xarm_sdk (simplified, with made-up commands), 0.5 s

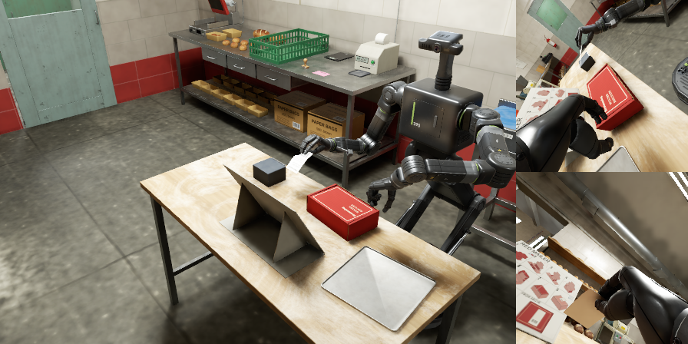R 537 -250 1001, 95 3 -32, 32 1 95, 0, tips 15 42 124, 20 52 126, 3 52 125, -12 46 120, -28 50 109. L 561 203 983, 14 1 -99, -3 100 0, 34, tips 15 -23 125, 24 -72 125, 6 -71 125, -10 -40 66, -21 -39 59. Base. Camera 1600 1042 1879, -46 -73 -50, -84 55 -4
right.set_servo_cartesian([536.6, -250.4, 1001.3, 108.9, -0.1, 92.0])
right.set_gripper_position(0)
right.move_thumb(14.9, 42.3, 123.6)
right.move_index(19.9, 52.4, 125.5)
right.move_middle(3.4, 52.2, 125.2)
right.move_ring(-12.2, 46.3, 120.3)
right.move_little(-27.8, 49.5, 109.0)
left.set_servo_cartesian([560.9, 203.4, 982.9, 179.8, 8.3, -178.2])
left.set_gripper_position(300)
left.move_thumb(15.2, -22.6, 124.7)
left.move_index(23.7, -71.6, 125.4)
left.move_middle(6.4, -71.4, 125.4)
left.move_ring(-9.7, -40.4, 66.0)
left.move_little(-21.1, -38.6, 59.5)
base.move(0.0, 0.0, 0.0)

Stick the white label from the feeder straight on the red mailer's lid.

right.set_servo_cartesian([539.5, -120.3, 1001.2, 109.6, 0.1, 90.7])
right.move_thumb(17.2, 61.5, 115.1)
right.move_index(19.6, 40.4, 120.5)
right.move_middle(4.0, 47.3, 122.9)
right.move_ring(-12.4, 45.7, 120.5)
right.move_little(-27.8, 50.2, 109.0)
left.set_servo_cartesian([578.7, 160.2, 985.2, 179.9, 8.3, -178.1])
left.set_gripper_position(299)
left.move_thumb(15.3, -22.7, 124.8)
left.move_index(23.6, -71.5, 124.7)
left.move_middle(6.4, -71.6, 125.4)
left.move_ring(-9.8, -40.6, 66.0)
left.move_little(-20.8, -38.6, 59.5)
base.move(0.0, -0.1, 0.0)
